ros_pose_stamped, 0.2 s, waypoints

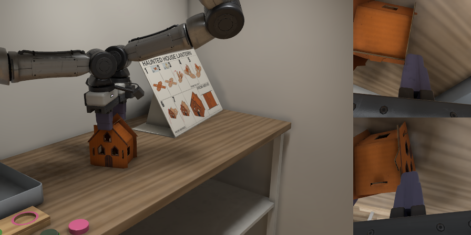R 277 -222 132, -4 4 -100, 80 -59 -6, 0. L 196 -163 132, 4 -3 -100, -81 59 -5, 0. Base. Camera -804 26 455, 89 -36 -29, -37 -93 0
right_pose: {position: {x: 0.2774, y: -0.2218, z: 0.1324}, orientation: {x: -0.892, y: -0.451, z: 0.010, w: 0.026}}
right_gripper: {position: 0.0000}
left_pose: {position: {x: 0.1963, y: -0.1628, z: 0.1323}, orientation: {x: -0.455, y: 0.890, z: -0.024, w: 0.011}}
left_gripper: {position: 0.0000}
base: {forward: 0.0000, left: 0.0000, turn_left: 0.000}

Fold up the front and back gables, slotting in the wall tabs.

right_pose: {position: {x: 0.2887, y: -0.2296, z: 0.1374}, orientation: {x: -0.892, y: -0.451, z: 0.018, w: 0.036}}
right_gripper: {position: 0.0400}
left_pose: {position: {x: 0.1847, y: -0.1537, z: 0.1363}, orientation: {x: -0.455, y: 0.890, z: -0.034, w: 0.013}}
left_gripper: {position: 0.0400}
base: {forward: -0.0001, left: 0.0001, turn_left: 0.000}
